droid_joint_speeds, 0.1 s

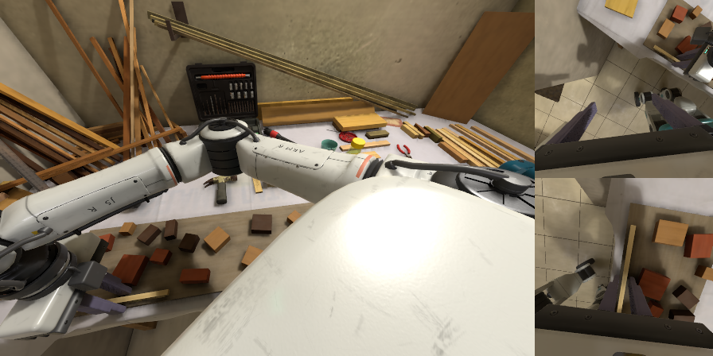R joints 82 -3 -87 82 -98 92 32, 403 92 24, 0 0 -100, 79 -61 0, 22. L joints 116 74 -85 121 113 -112 51, 330 330 226, 0 0 -100, 0 -100 0, 128. Torso joints 364. Base. Camera 125 -59 465, 48 -51 -71, -73 -68 0

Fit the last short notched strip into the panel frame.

[0.00, 0.00, 0.00, 0.00, 0.00, 0.00, 0.00, 0.99, 0.00, 0.00, 0.00, 0.00, 0.00, 0.00, 0.00, 0.00, 0.000, 0.000, 0.000, 0.00]
